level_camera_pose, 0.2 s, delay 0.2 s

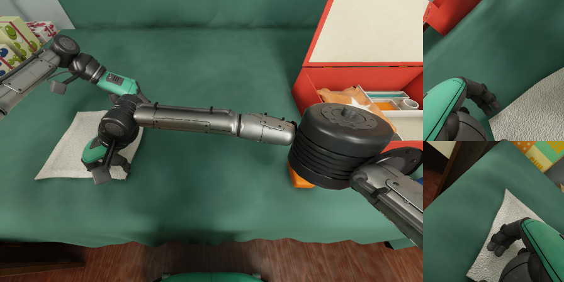R -258 411 185, 0 100 0, -100 0 0, 42, tips 15 19 125, 23 75 125, 7 75 126, -10 40 66, -22 39 60. L -257 407 392, 1 100 0, -100 1 1, 42, tips 15 -18 124, 24 -75 126, 6 -76 125, -10 -40 66, -21 -39 60. Base. Head 0 27. Camera 438, 0 83 56, 100 0 0
R436603296500600500400500500042t500500500i500500500m500500500r500500500l500500500 L436602348501600500400501501042t500500500i500500500m500500500r500500500l500500500 B500500500 E500500

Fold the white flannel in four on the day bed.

R436604297500600500400500500042 L435603348r500500499
